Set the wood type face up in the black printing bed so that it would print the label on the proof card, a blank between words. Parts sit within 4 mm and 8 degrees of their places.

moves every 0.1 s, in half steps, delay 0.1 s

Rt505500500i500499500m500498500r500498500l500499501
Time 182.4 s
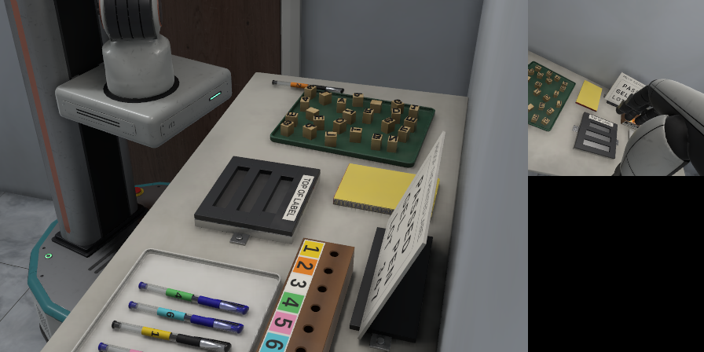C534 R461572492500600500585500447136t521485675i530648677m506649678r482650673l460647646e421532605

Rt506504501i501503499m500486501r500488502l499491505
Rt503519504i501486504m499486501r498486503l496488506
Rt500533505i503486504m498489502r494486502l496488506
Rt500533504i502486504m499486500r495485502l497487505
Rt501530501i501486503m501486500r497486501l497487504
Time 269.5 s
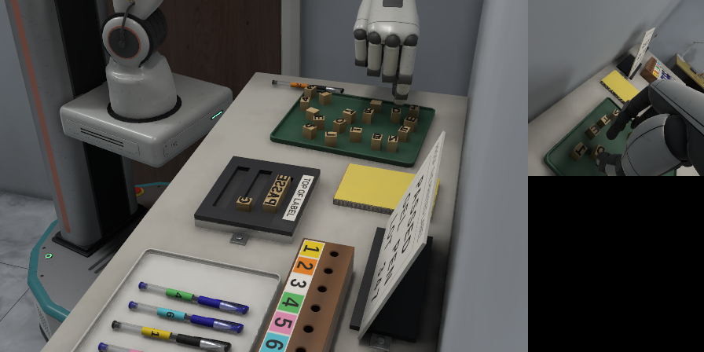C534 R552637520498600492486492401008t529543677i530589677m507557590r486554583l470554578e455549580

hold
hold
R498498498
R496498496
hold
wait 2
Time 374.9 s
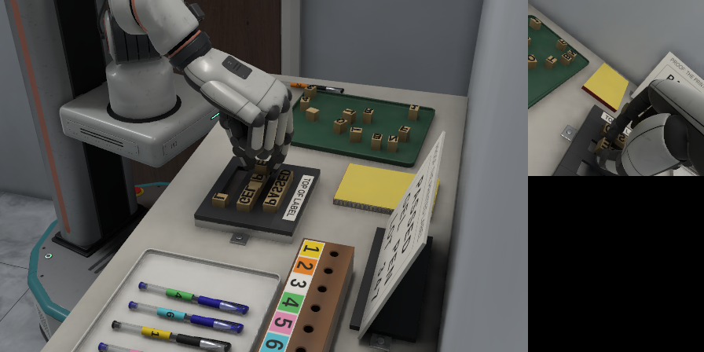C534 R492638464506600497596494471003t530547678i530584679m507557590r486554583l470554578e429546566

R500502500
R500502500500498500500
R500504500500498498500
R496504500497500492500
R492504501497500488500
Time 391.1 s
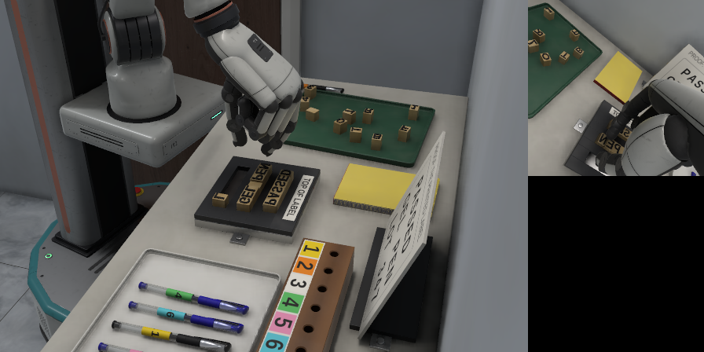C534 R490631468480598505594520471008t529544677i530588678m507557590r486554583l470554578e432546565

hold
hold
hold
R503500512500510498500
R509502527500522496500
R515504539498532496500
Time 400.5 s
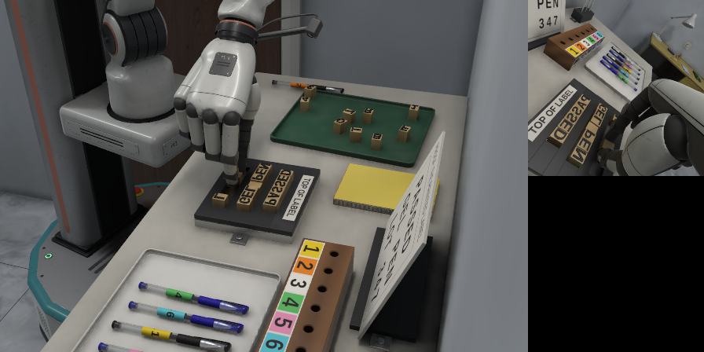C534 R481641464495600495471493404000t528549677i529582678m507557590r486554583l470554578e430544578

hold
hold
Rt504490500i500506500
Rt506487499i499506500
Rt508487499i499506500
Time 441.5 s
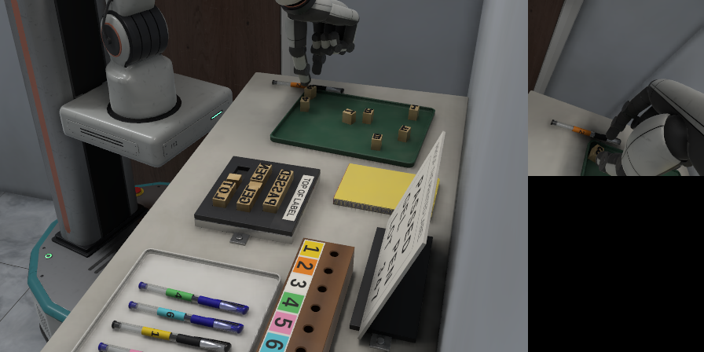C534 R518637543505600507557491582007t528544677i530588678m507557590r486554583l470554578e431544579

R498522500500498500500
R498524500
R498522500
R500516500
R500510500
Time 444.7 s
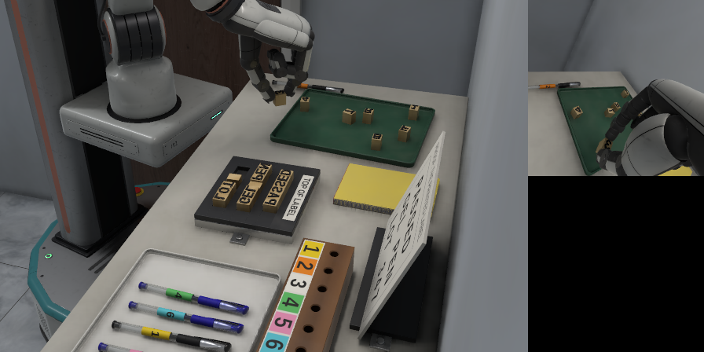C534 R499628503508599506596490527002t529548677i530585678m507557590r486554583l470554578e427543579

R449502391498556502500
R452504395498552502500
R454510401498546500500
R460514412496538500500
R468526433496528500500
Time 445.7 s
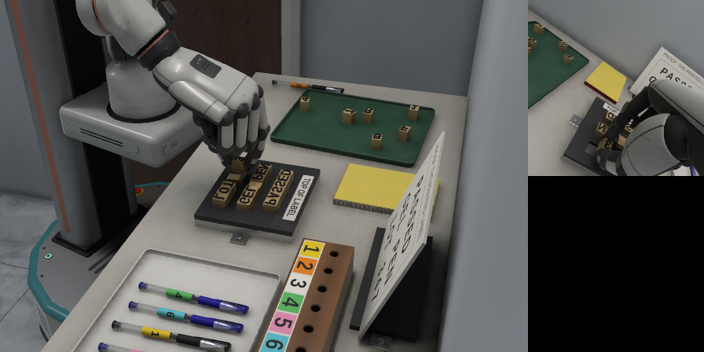C534 R483638466510599501594491468002t529548677i530585678m507557590r486554583l470554578e426545568

hold
hold
R498500498494496505500
R496502496491492507500
R498502498494494505500
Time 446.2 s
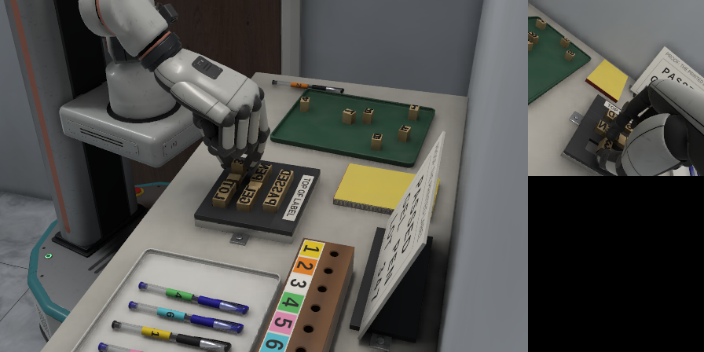C534 R482639466508600498595492470002t529548677i530585678m507557590r486554583l470554578e426545568

R500504500498498502500
R500504500
R500504500
R498502498499500494500
R494502497497500490500
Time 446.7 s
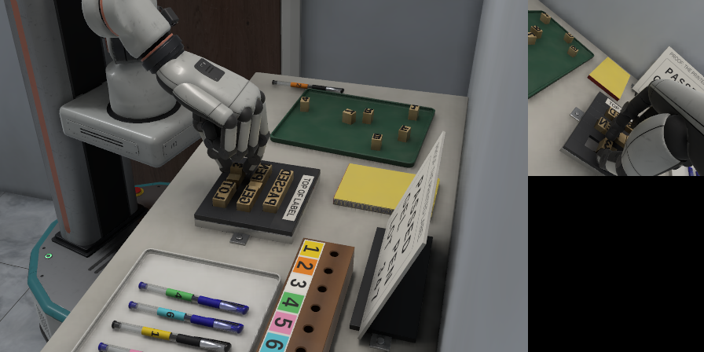C534 R482640465507600497596493472002t529548677i530585678m507557590r486554583l470554578e426545568

R493500495
R495498494
R497500494500500498500
R497500494
R497500494500500498500
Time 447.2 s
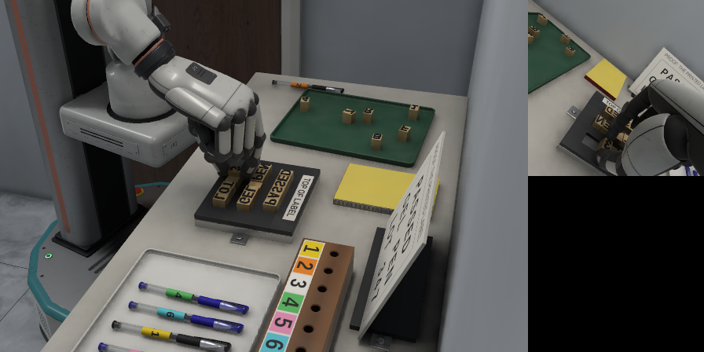C534 R481640463511599495595488472002t529548677i530585678m507557590r486554583l470554578e426545567

R497498494
hold
hold
hold
Rt503493500i500499500
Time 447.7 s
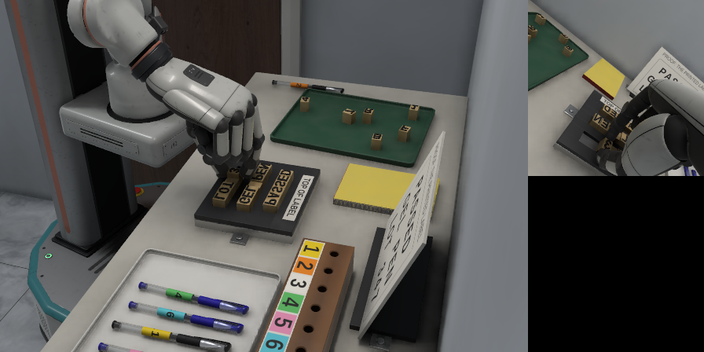C534 R481640462512599495595487472002t529548677i530585678m507557590r486554583l470554578e426546566

Rt505490500i500499500
Rt505488499i500501500
Rt501496500i500501500
Rt497503500
Rt495506501
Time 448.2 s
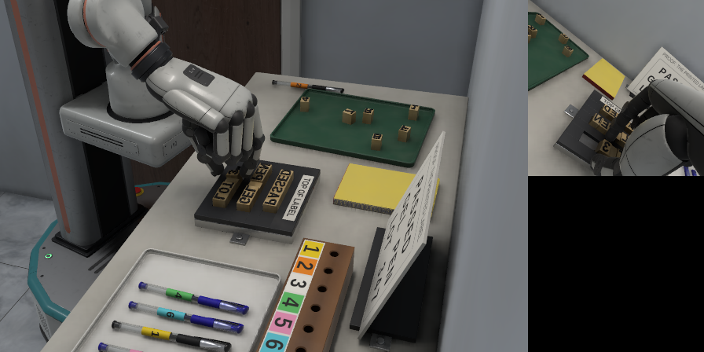C534 R481640462512599495595487472013t534537676i530585678m507557590r486554583l470554578e426546566

Ri500501500
hold
hold
R500482500t499500500
R500466500
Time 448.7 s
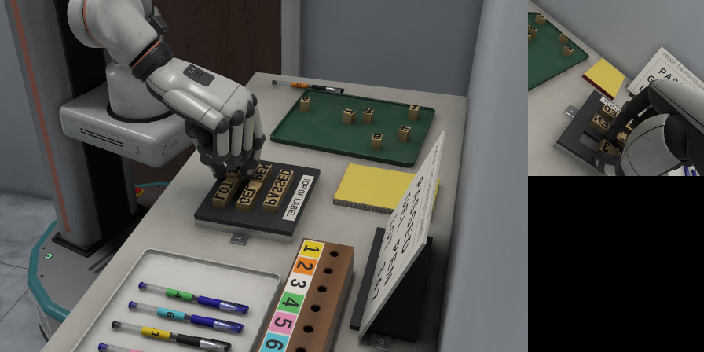C534 R481640462512599495595487472008t530542677i530586678m507557590r486554583l470554578e426546566

R500464502501500510500
R502472502506502519500
R502480502509502525500
R496486500509502527500
R494492503507502525500
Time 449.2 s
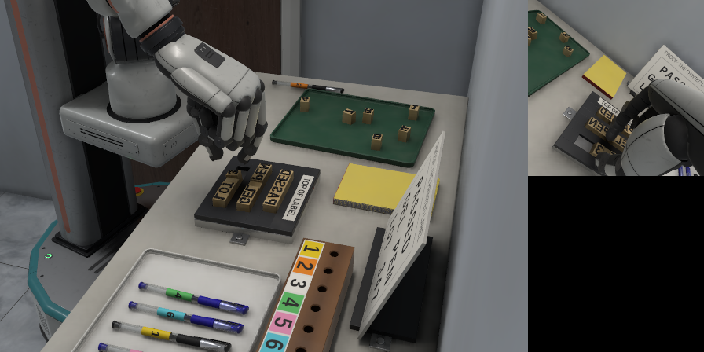C534 R480633462497600500596503471008t529542677i530586678m507557590r486554583l470554578e427546566

R493498505507502523500
R493500505506502517500
R496502502503500512500
R498502502501500506500
hold
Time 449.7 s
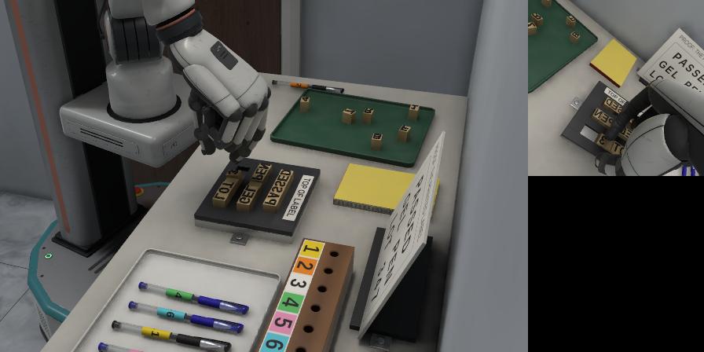C534 R478632463481598505593520471008t529542677i530586678m507557590r486554583l470554578e429546563

R498498502500500500500
hold
Rt500502500i500502500
hold
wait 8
R500508502
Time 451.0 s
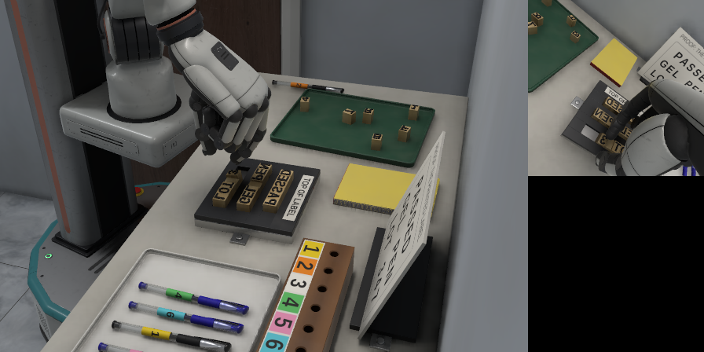C534 R478633463481598505593520470007t529544677i530588678m507557590r486554583l470554578e430547563

R502516502
R502518502
R500512500
R500508500
R500504502
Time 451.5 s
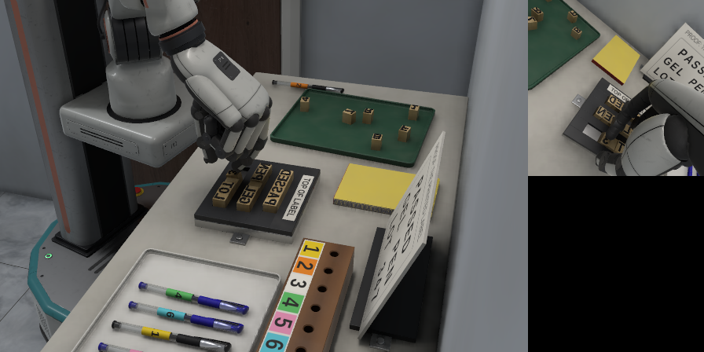C534 R478636463480598505593520470007t529544677i530588678m507557590r486554583l470554578e430547563

R498502502
R498502502
hold
Ri499500501
R498498500
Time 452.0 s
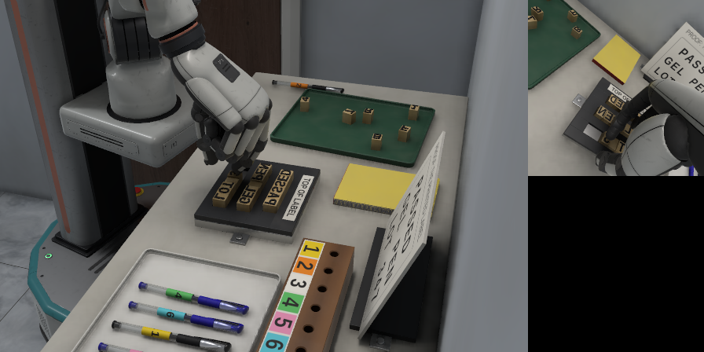C534 R478637463481598505593520470007t529544677i530587678m507557590r486554583l470554578e430547562

R498492500
R500484502i500501501
R500476502i501501500
R500468502i501500499
R500466500
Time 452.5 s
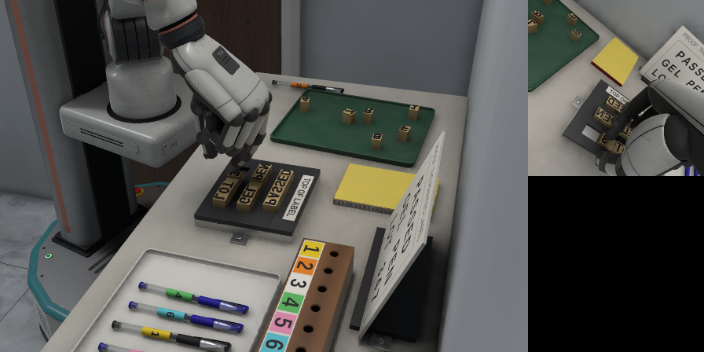C534 R478633463481598505593520470007t529544677i530588679m507557590r486554583l470554578e430547563

R498476502
hold
hold
R500500500
hold
hold
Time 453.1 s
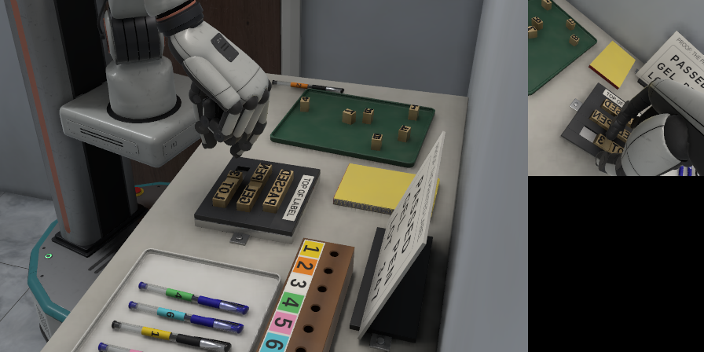C534 R478630463481598505593520470007t529544677i530588678m507557590r486554583l470554578e430546564

R508500517500508498500
R516502534500520496500
R522502554497532494500
R526504565495542493500
R530504571493546493500
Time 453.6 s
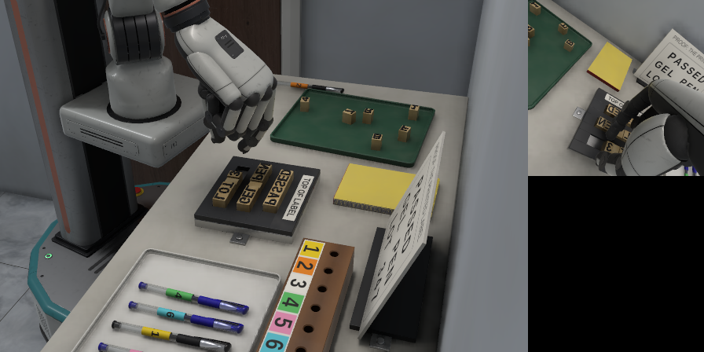C534 R481630470484598508589518457007t529544677i530588678m507557590r486554583l470554578e428544572

R532506571493546493500
R532506571493544493500
R530504569493540493500
R528504565493536495500
R530506565496532496500
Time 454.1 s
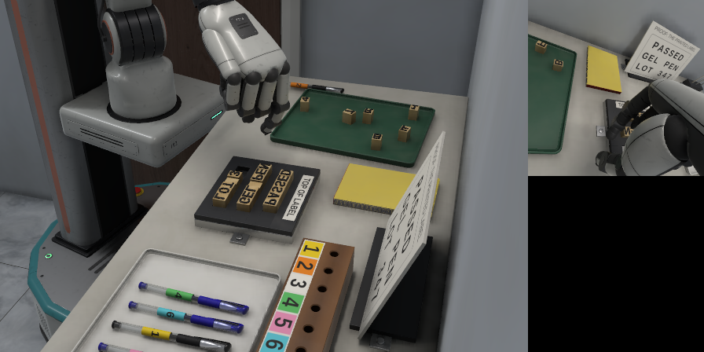C534 R490632489494600506564509424007t529544677i530588678m507557590r486554583l470554578e419543595

R532506567498532498500
R532506567498532498500
R530506565496532496500
R530506565496534496500
R532506565494538499500
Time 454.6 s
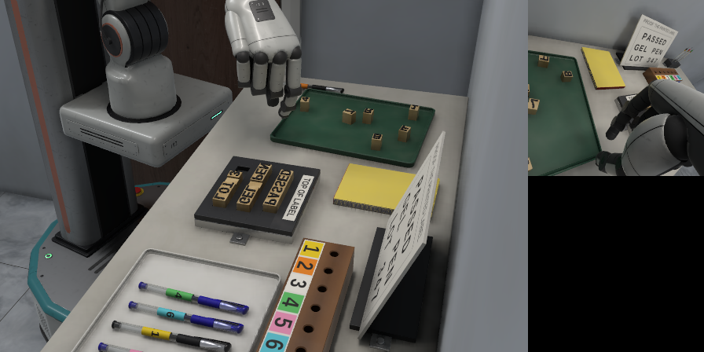C534 R499634507498600502538503407007t529544677i530588678m507557590r486554583l470554578e407545601

R534508569494544499500
R534508569494546499500
R531506563494546501500
R528506555494540501500
R523506544498530502500
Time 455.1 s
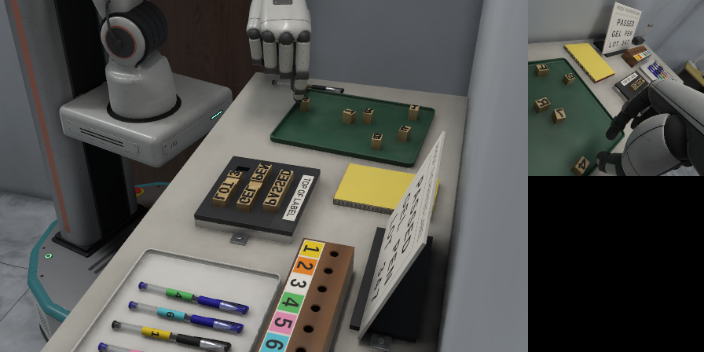C534 R507635526500600494498494400007t529544677i530588678m507557590r486554583l470554578e408544592

R515506528500518502500
R506504513502508502500
hold
hold
hold
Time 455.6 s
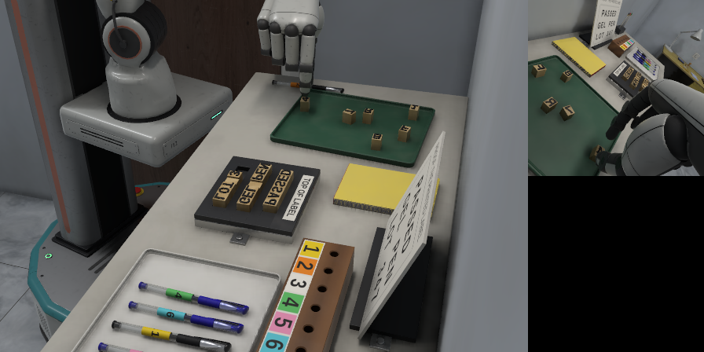C534 R511636532498600492483491402007t529544677i530588678m507557590r486554583l470554578e416543589

hold
hold
R500500498
hold
R498500498
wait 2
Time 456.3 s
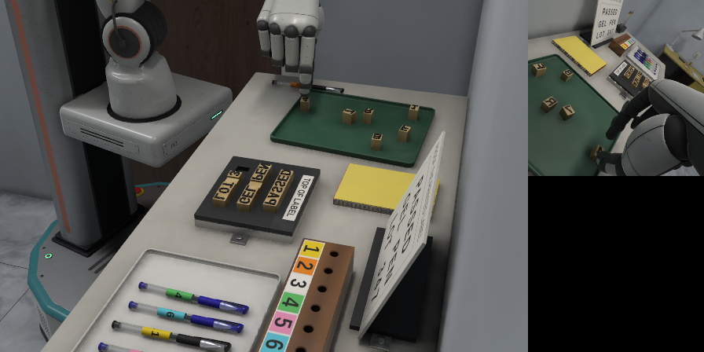C534 R511637532498600492483492402007t529544677i530588678m507557590r486554583l470554578e416543589

R498512500
R498526500
R498528500
R498522500
R498516500
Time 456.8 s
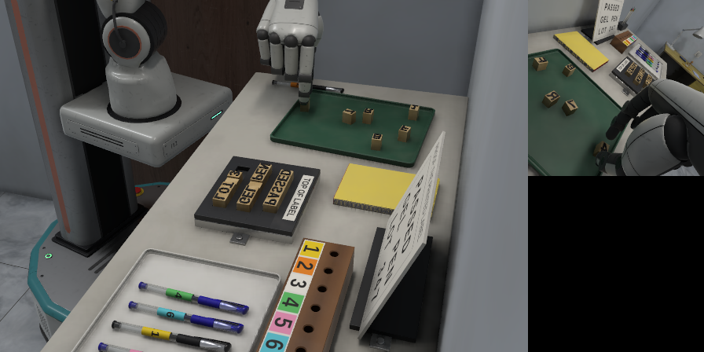C534 R511642532498600492483492402007t529544677i530588678m507557590r486554583l470554578e418543589

R500510500
R500504500
R498502500
hold
hold
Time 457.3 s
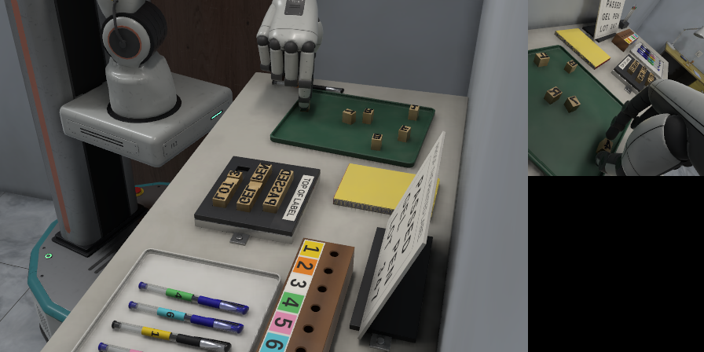C534 R510644532498600492483492402007t529544677i530588678m507557590r486554583l470554578e419543588

hold
Rt500503500i500496500
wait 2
Rt499503500
Rt499504500i499497500
Rt499505499
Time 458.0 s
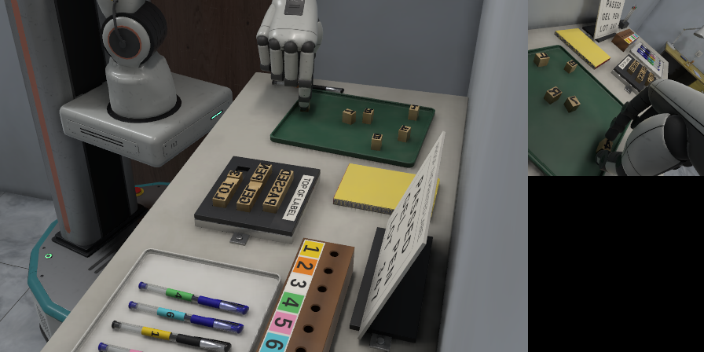C534 R511644532498600492483492402004t529546677i530585678m507557590r486554583l470554578e419543589

Rt499505498i499495499
Rt500505498i500494498
Rt502505498
hold
hold
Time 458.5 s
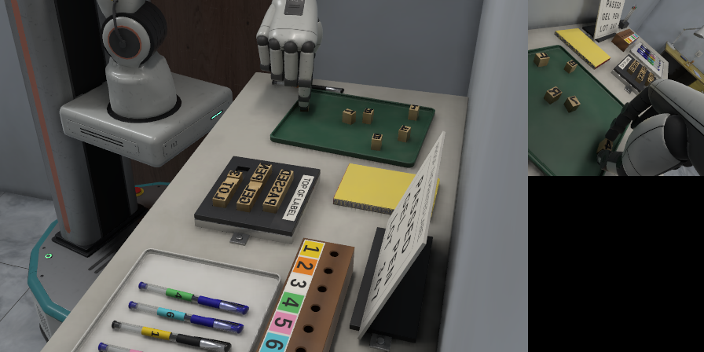C534 R510644532498600492483492402002t528547677i530584678m507557590r486554583l470554578e419543589

R500484498
R498466496500498500500
R492448487500484500500
R487442475500466500500
R479454458500450500500
